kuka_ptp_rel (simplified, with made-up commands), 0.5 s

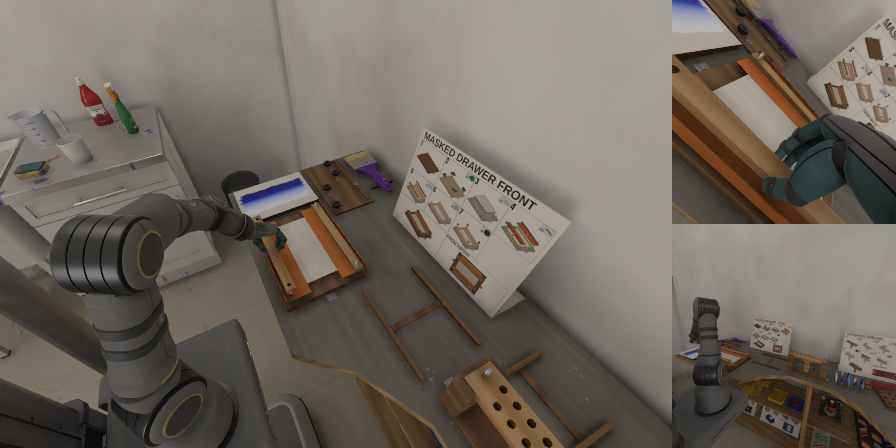R joints -33 12 33 121 -58 47 104, 314 316 79, -1 0 -100, 100 0 -1, 19, tips 12 24 104, 18 56 105, 3 56 105. Torso joints 513. Base. Camera 262 -261 703, 28 65 -71, 89 -44 -5

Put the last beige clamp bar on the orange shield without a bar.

PTP_REL {A1 -0.60, A2 0.33, A3 -0.45, A4 0.95, A5 -2.32, A6 -0.52, A7 3.23}
GRIP(4.6)
